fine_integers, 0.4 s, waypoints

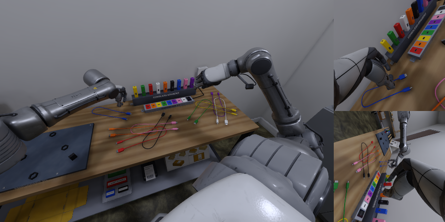R 406 -516 238, 60 -15 -78, 38 92 12, 15, tips 15 29 134, 16 72 135, 7 47 80, -11 44 71. L 719 -226 98, -1 0 -100, -65 76 1, 5, tips 17 -35 121, 19 -65 122, 7 -47 79, -11 -44 70. Base. Head -40 42. Camera 118 -58 554, 56 -48 -68, -65 -76 0
40559,-51646,23823,5351,24092,-260,1461,1496,2864,13404,1642,7178,13530,681,4711,8023,-1076,4356,7150,71872,-22580,9849,10879,-29423,-91,544,1715,-3458,12102,1906,-6549,12185,672,-4695,7889,-1066,-4354,7024,0,0,0,-7054,7370

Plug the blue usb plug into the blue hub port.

41332,-50518,19901,1793,23367,-314,1487,1523,2828,13412,1645,7265,13536,671,4767,8019,-1076,4291,7152,72529,-23628,5374,8589,-30224,-2,1355,1598,-2938,12272,1752,-7158,12364,670,-4680,8043,-1073,-4381,7182,1,-1,0,-7054,7369
